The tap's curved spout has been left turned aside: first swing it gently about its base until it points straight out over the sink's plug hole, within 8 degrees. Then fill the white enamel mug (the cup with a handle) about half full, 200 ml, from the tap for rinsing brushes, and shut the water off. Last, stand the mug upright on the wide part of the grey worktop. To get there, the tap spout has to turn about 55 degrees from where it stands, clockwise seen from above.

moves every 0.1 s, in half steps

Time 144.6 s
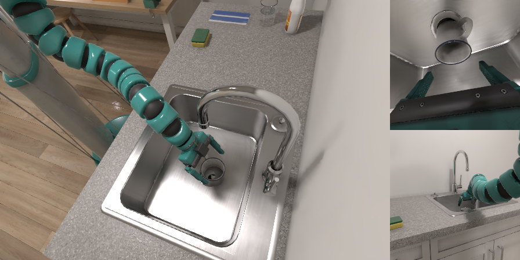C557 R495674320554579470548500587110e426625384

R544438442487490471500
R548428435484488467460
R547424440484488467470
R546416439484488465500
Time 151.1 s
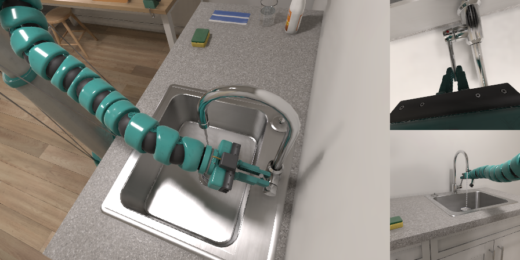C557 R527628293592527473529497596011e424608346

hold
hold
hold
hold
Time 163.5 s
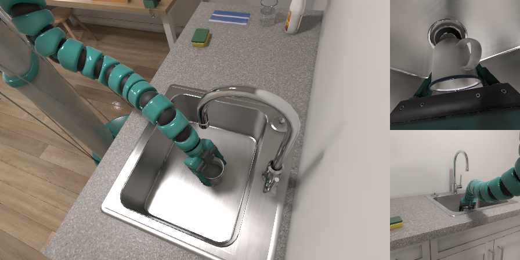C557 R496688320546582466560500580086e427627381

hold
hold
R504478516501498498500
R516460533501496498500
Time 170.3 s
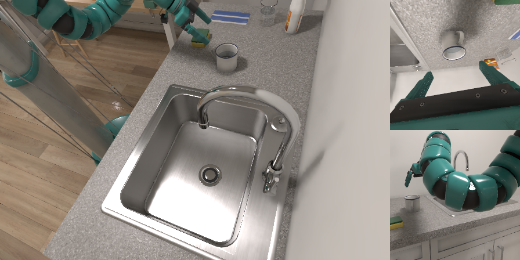C557 R498621429567574494509500600110e418596468

hold
hold
hold
hold
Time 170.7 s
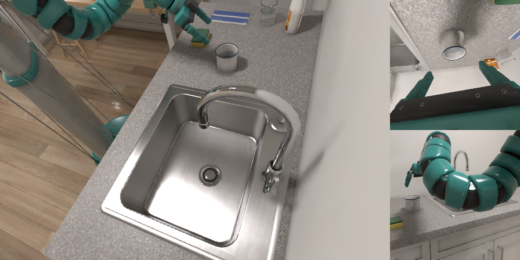C557 R498621429567574494509500600110e418596468

done
